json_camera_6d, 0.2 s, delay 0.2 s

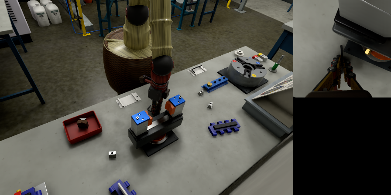R 40 66 862, -6 68 73, -51 61 -61, 5. Camera 692, 7 -68 -73
{"arm": {"position": [0.040, 0.066, 0.862], "rotation": [0.857, 0.413, -0.307, -0.511, 0.610, -0.606], "gripper": 0.005}}

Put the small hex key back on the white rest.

{"arm": {"position": [0.041, 0.057, 0.853], "rotation": [0.857, 0.413, -0.308, -0.512, 0.611, -0.604], "gripper": 0.000}}
